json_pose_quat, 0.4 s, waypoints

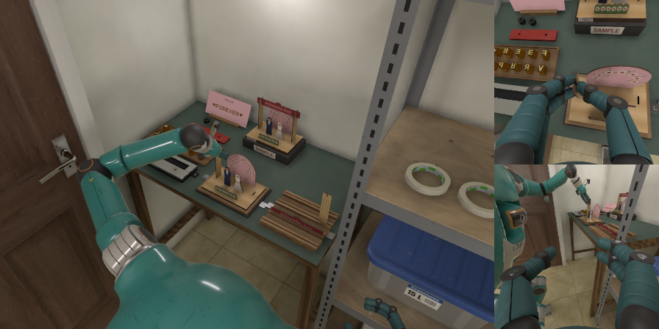R 299 -238 112, 26 96 -9, 97 -26 3, 60, tips 0 -39 145, 12 38 146, -12 38 146. L 570 374 132, 62 16 -77, 7 -99 -14, 0, tips 0 7 144, 12 -7 147, -12 -7 146. Base. Camera -193 -252 951, 62 41 -66, 55 -83 0
{"right": {"position": [0.299, -0.238, 0.112], "rotation": [0.400, -0.580, -0.458, -0.541], "gripper": 0.060, "thumb": [0.000, -0.039, 0.145], "index": [0.012, 0.038, 0.146], "middle": [-0.012, 0.038, 0.146]}, "left": {"position": [0.570, 0.374, 0.132], "rotation": [0.080, -0.940, -0.011, -0.332], "gripper": 0.000, "thumb": [0.000, 0.007, 0.144], "index": [0.012, -0.007, 0.147], "middle": [-0.012, -0.007, 0.146]}, "base": [0.000, 0.000, 0.000]}

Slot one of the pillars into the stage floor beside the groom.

{"right": {"position": [0.299, -0.238, 0.113], "gripper": 0.061}, "left": {"position": [0.570, 0.372, 0.132], "rotation": [0.087, -0.940, -0.009, -0.330], "thumb": [0.000, -0.008, 0.137], "index": [0.012, 0.007, 0.140], "middle": [-0.012, 0.006, 0.139]}}
